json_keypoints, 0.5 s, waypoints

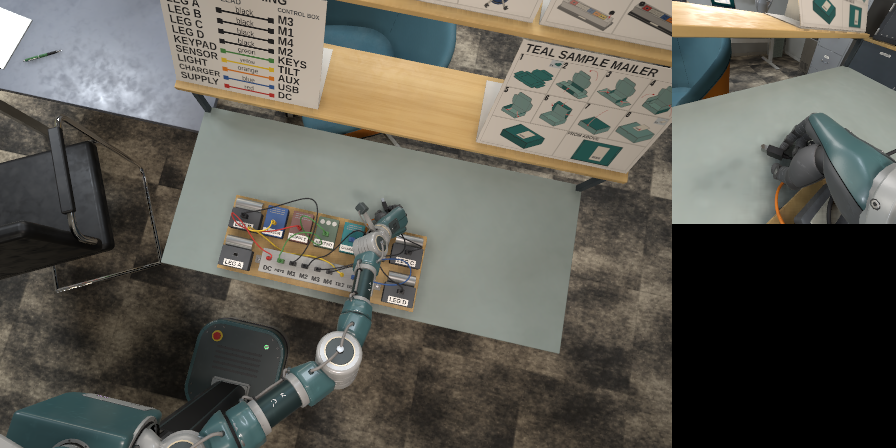R 694 -454 879, 37 24 -90, 58 -82 2, 12, tips 15 28 124, 15 65 125, 6 44 75, -10 41 66, -21 39 59. Base. Camera 415 -371 2155, 16 4 -99, 22 -98 -1
{"arm": {"points": [650.4, -483.3, 986.7, 685.1, -441.5, 878.5, 703.3, -467.2, 879.0], "thumb": [15.3, 27.7, 124.2], "index": [15.0, 64.7, 125.0], "middle": [6.0, 44.0, 74.8], "ring": [-9.6, 40.5, 65.7], "little": [-21.2, 38.7, 59.4]}, "base": [0.0, 0.0, 0.000]}

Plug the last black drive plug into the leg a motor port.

{"arm": {"points": [655.3, -486.5, 982.1, 690.6, -444.9, 874.3, 707.5, -467.5, 874.8], "thumb": [14.5, 31.1, 124.3], "index": [15.0, 62.2, 125.0], "middle": [6.3, 43.9, 74.9], "ring": [-9.7, 40.6, 65.9], "little": [-20.9, 38.8, 59.4]}, "base": [0.0, -0.1, 0.000]}
